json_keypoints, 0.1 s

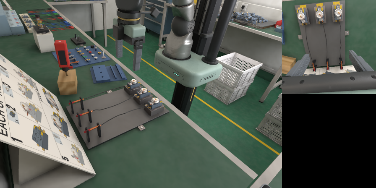R 485 181 242, 0 0 -100, 0 100 0, 95. Base. Camera 772 632 503, -50 -63 -60, -82 57 8
{"arm": {"points": [484.7, 181.0, 362.2, 484.8, 124.0, 241.9, 484.6, 239.0, 242.4]}, "base": [0.0, 0.0, 0.000]}

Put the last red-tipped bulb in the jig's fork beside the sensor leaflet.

{"arm": {"points": [449.7, 166.6, 392.2, 449.6, 107.3, 271.9, 449.1, 227.0, 272.5]}}
